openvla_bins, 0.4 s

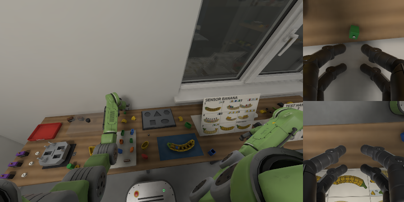R 571 243 597, 0 69 73, -100 7 -7, 22, tips 18 -19 147, 18 19 147, -18 19 147, -18 -19 147. L -240 60 879, 2 28 96, -100 -4 4, 23, tips 18 19 147, 18 -20 147, -18 -19 146, -18 20 146. Base. Camera 748, 0 -69 -73

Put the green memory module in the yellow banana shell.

128 128 128 128 128 128 44 128 128 128 128 128 128 128 128 128 128 128 128 128 136 137 128 127 126 46 128 128 128 128 128 128 128 128 128 128 128 128 128 128 128
